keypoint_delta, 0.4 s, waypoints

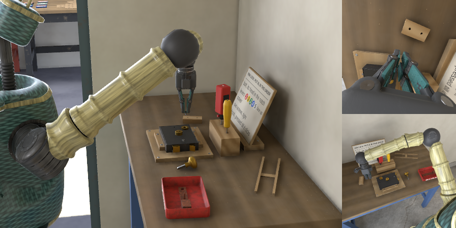R 56 755 2037, 0 100 1, 100 0 -1, 8. Base. Camera 852, 0 36 93, 100 0 0

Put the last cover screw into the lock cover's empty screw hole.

R483499461509501508490501492
